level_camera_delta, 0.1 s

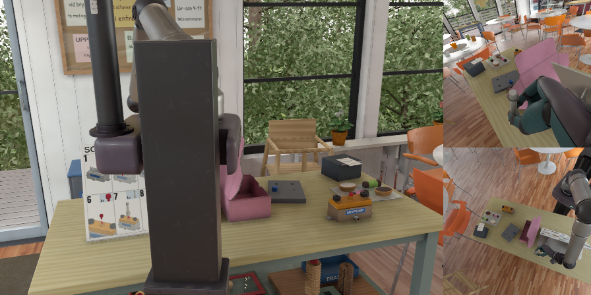R -107 363 1403, 47 70 54, 75 0 -66, 1, tips 15 35 124, 16 57 126, 7 45 63, -10 43 56, -22 42 51. Base. Camera 589, -1 28 96, 100 2 0

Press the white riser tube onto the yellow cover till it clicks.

R541445509502493498499t502514495i503486495m500500500r500500500l500500500 B500500500
